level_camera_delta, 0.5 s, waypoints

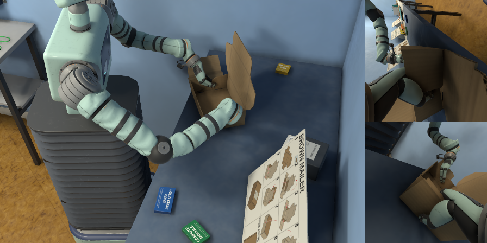R 101 1149 1135, 9 99 6, -17 -5 98, 8, tips 12 33 102, 16 52 105, 4 54 104. L 80 1136 1366, 74 67 5, -6 -1 100, 0, tips 13 -33 103, 16 -43 105, 4 -41 104. Base. Camera 1173, -3 70 71, 100 4 0

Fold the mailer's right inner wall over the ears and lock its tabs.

R500500499506500501492t502519491i500481491m500491496 L500501500500500500501t501476488i501515493m501516488 B500500500
